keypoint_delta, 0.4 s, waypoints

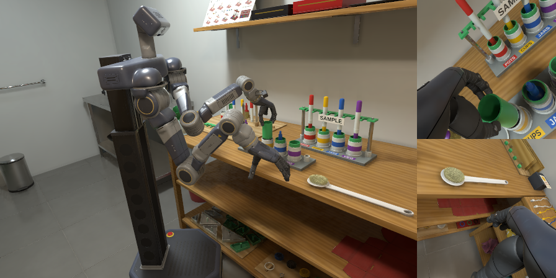R 163 472 829, 0 100 0, 100 0 -9, 96, tips 15 -12 123, 21 106 124, 4 106 125, -13 107 122, -28 104 102. L 253 430 1285, 1 100 0, -86 1 -51, 43, tips 15 -17 125, 24 -74 125, 6 -74 125, -10 -43 56, -22 -42 51. Base. Camera 602, -3 36 93, 100 9 0

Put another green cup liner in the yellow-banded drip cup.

R500500500500500500500500500 L500530500512501508486501493t501482497i499510498m500509498r500500500l500500500 B500500500
